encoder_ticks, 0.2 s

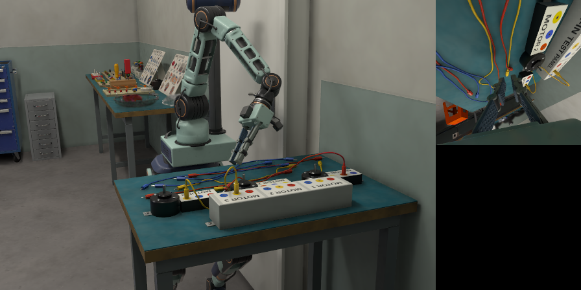R joints -20 16 7 118 -58 57 -34, 501 16 908, 38 -58 -72, 93 26 28, 17. Torso joints 219. Base. Camera 1827 -480 1333, -92 30 -26, 32 95 -2
1824,2232,2131,3394,1387,2699,1656,17,219,0,0,2048

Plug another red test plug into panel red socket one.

1818,2242,2124,3427,1337,2699,1653,17,219,0,0,2048
